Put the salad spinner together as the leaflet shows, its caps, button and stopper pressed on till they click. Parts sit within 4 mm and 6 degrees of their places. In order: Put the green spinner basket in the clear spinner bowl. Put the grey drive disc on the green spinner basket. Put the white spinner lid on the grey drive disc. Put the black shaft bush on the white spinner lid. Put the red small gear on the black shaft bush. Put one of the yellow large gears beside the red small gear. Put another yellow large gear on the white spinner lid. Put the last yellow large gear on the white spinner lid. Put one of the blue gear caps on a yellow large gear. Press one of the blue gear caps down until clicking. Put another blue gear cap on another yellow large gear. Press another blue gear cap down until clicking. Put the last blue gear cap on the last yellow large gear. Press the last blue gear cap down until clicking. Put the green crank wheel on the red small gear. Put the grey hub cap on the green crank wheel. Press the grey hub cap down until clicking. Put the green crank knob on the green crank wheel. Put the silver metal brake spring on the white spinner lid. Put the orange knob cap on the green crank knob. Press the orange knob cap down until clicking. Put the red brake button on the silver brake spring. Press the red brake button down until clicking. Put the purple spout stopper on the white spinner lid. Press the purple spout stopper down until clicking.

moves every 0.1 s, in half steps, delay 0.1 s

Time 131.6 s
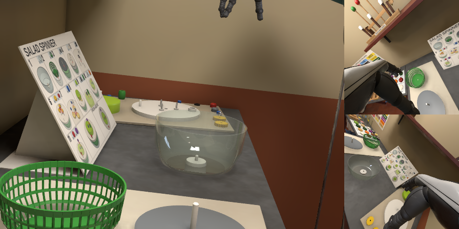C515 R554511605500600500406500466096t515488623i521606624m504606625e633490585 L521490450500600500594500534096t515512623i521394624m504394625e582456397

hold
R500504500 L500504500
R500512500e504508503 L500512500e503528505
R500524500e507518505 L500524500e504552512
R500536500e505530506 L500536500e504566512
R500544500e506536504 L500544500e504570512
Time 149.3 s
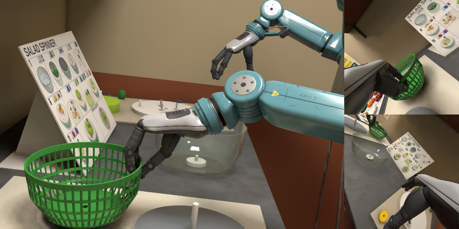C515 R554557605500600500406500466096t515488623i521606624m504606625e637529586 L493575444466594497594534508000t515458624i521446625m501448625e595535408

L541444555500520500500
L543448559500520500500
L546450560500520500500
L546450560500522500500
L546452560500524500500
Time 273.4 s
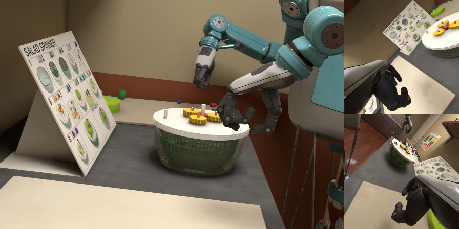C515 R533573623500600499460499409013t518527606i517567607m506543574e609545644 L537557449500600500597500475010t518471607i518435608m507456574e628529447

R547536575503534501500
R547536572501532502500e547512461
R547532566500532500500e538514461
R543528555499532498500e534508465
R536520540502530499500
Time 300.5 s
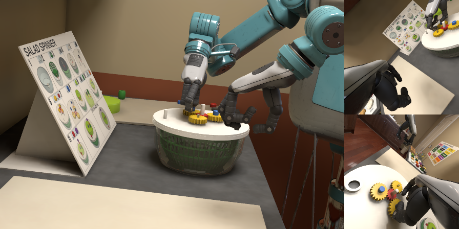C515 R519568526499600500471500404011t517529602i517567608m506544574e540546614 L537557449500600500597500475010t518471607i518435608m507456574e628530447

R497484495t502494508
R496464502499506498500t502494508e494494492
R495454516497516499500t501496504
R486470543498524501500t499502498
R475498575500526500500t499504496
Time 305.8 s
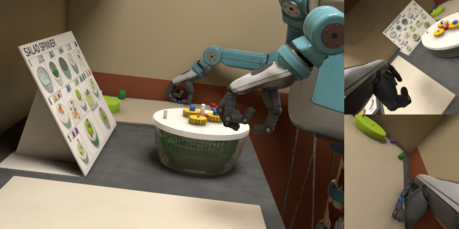C515 R519599677500600500407500537008t517530607i518562608m506544574e609546643 L537557449500600500597500475010t518471607i518435608m507456574e628529447

Ri500499499
Ri500498498
Rt501503498i501496497m500500497
Rt501503498
Rt501504498i501494498m500500497
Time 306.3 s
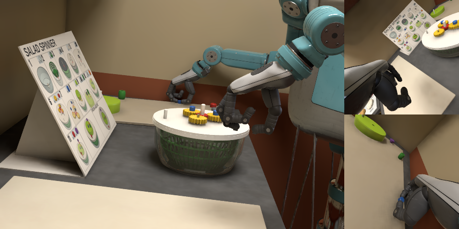C515 R519599677500600500407500537003t518533606i518558608m506544573e609546643 L537557449500600500597500475010t518471607i518435608m507456574e628529447

Rt500504498m500500497
Rt500503499m500500497
Rt499501499i500496498m500500497
Rm500500497
hold
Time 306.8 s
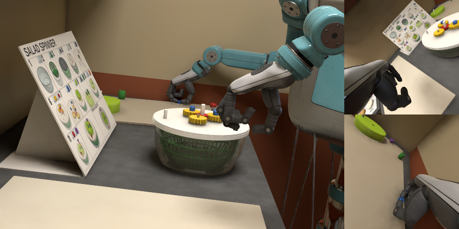C515 R519599677500600500407500537003t518533606i518557608m506544568e609546643 L537557449500600500597500475010t518471607i518435608m507456574e628529447

hold
R496490496
R490480489
R479472477
R470470462500498500500
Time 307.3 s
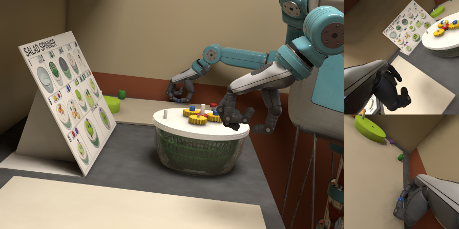C515 R518597676500600500407500537003t518533606i518557608m506544566e609546643 L537557449500600500597500475010t518471607i518435608m507456574e628529447

R455466442500494500500i501496498
R447462426500492500500t500502499
R446462415499490498500
R449462411499488498500i501495498m500501499
R453464410500488500500t500503498i501495497m500501498
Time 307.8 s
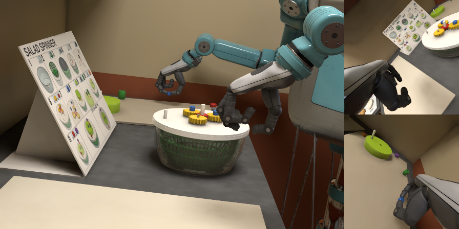C515 R507588660500600500405500532003t518533606i519557608m506544566e602547643 L537557449500600500597500475010t518471607i518435608m507456574e628529447

R456464408500488500500t500504498i501494497
R460464406498488501500m500500498
R463464404498488501500
R467466403500488500500
R470466401500488500500t500504497
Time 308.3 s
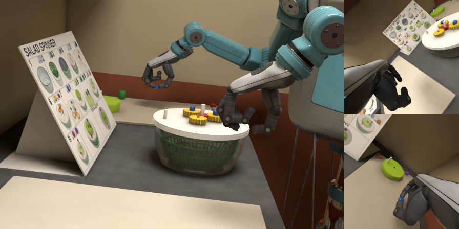C515 R496579636500600500402500522003t518533607i519557608m506545563e589549642 L537557449500600500597500475010t518471607i518435608m507456574e628529447

R477466400500486500500
R481466400500486500500
R485466398499486498500
R489466398497486499500
R494468398498486501500
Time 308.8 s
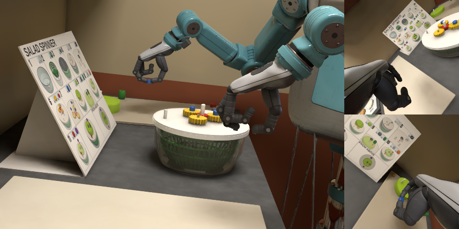C515 R490570609500600501401500510003t518533606i519557608m506545563e573549639 L537557449500600500597500475010t518471607i518435608m507456574e628529447

R499468395498486501500
R503470395500486500500
R508470395499486498500
R513472397499486498500
R518472397498486501500
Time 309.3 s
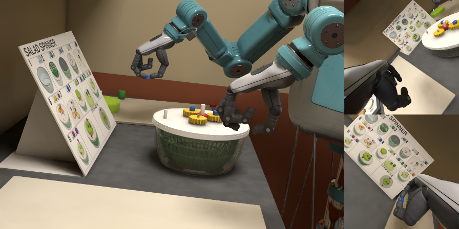C515 R490563585500600501400500499003t518533606i519557608m506545563e556548632 L537557449500600500597500475010t518471607i518435608m507456574e628529447

R522476397498486501500
R527478397499486498500
R532480399499486498500
R537482401498486501500
R543486402498486501500
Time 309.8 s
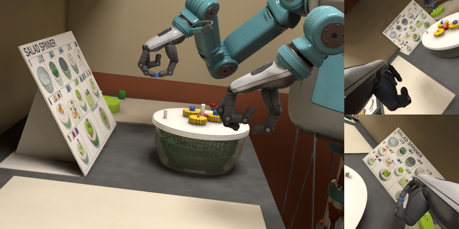C515 R496556558500600501401500487003t518533606i519557608m506545563e543548615 L537557449500600500597500475010t518471607i518435608m507456574e628529447

R547488402500486500500
R552494402499488498500e472490431
R556500407499488498500e465474448
R560512414499488498500e471478456
R562524422497488499500e489492452
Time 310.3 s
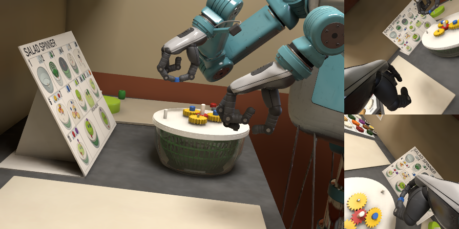C515 R509553530500600501403500474003t518533606i519557608m506545563e536546597 L537557448500600500597500475010t518471607i518435608m507456574e628529447

R554536437497488499500e507508465
R538542456500488500500
R522542478500488500500
R511534490500490500500t500502499i501495497
R504518498499494498500t500500499i501496498m500500501
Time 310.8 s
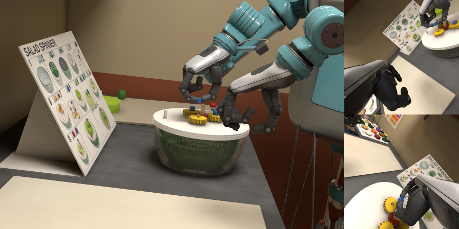C515 R521562516500600501407500464003t518533606i519557608m506545563e536547589 L537557448500600500597500475010t518471607i518435608m507456574e628529447

R500506500i500496498m500500502
R500500500
Rm500500502
hold
Rt500502499
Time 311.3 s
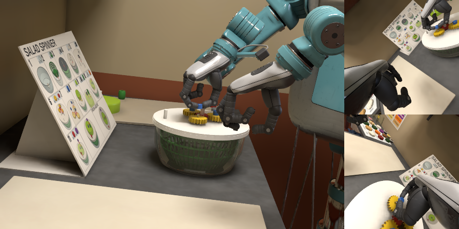C515 R522564516500600501408500462003t518533606i518557608m506544565e537548591 L537557449500600500597500475010t518471607i518435608m507456574e628529447

hold
hold
R500502500
R500506500
R500508500
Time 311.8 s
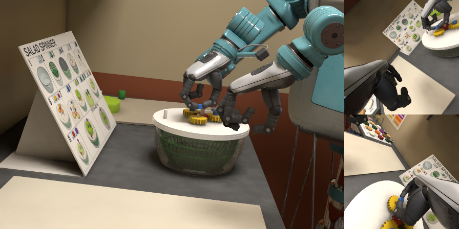C515 R522564516500600500407500462003t518533606i518557608m506544566e537548591 L537557449500600500597500475010t518471607i518435608m507456574e628529447

R500508500498500501500
R500510500
R500510500
R500510500
R499508498
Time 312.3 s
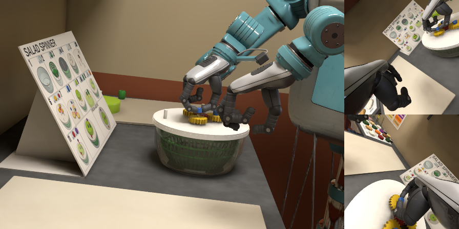C515 R522567516500600500407500462003t518533606i518557608m506544566e538549592 L537557449500600500597500475010t518471607i518435608m507456574e628529447

R500508500
R500510500
R500508500t499501499m500500501
hold
hold
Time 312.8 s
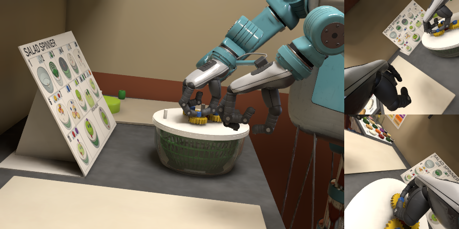C515 R522569516500600500408500462003t518533606i518557608m506544566e539549593 L537557449500600500597500475010t518471607i518435608m507456574e628529447

R500502500i501497498
R500504500t500501500i500499500
Rt500499500i500501500
Rt500498500
Rt500497500i499502500
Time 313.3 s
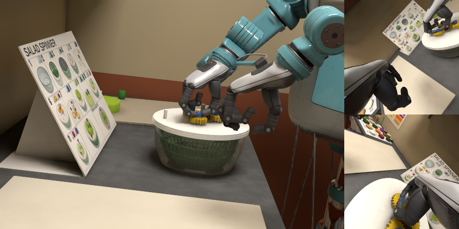C515 R522569516500600500408500462003t517533607i518558608m506544567e539550593 L537557449500600500597500475010t518471607i518435608m507456574e628529447

Rt500497500i499503500
Rt500495501i499507500m500500501
R500498500t500497500m500500502
R498490501t500499500m500499505
R497482499i500501499m500499505
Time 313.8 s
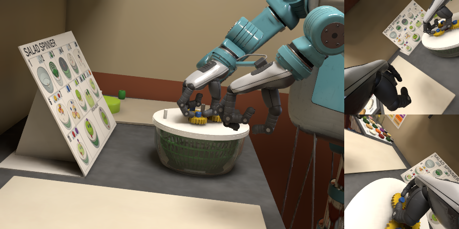C515 R522569516500600500407500462012t517527607i517564608m506544568e539550593 L537557449500600500597500475010t518471607i518435608m507456574e628529447

R490478494t500501500m500500505
R484480490m500500503
R481492489
R485504492
R493508495
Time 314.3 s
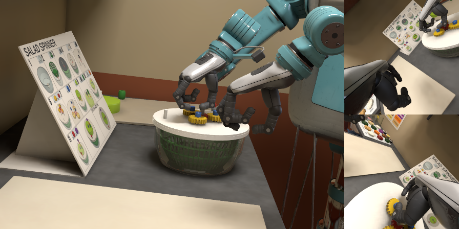C515 R519565514500600500407500462012t517528607i517565608m506543574e537548590 L537557449500600500597500475010t518471607i518435608m507456574e628529447

R498510496
R500512500
R501516502
R501522502
R501526502
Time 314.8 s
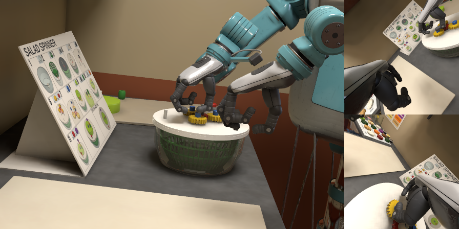C515 R518567513500600499407500462011t517528605i517565608m506543574e537548590 L537557449500600500597500475010t518471607i518435608m507456574e628529447

R501532502
R499534503
R499534503t501498504
R496532502t502497506
Rt502496507
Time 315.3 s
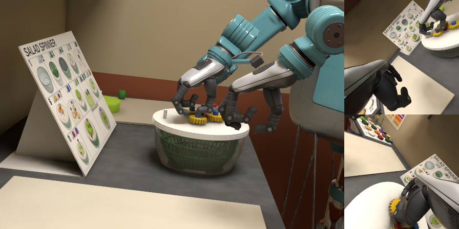C515 R519568513500600499408499462009t516531602i517565608m506543574e538549591 L537557449499600500597501475010t518471607i518435608m507456574e628529447

R496532502503500501500t502495508
R496532502
Rt503494508
R495516503t503493508
R494484501t503493508
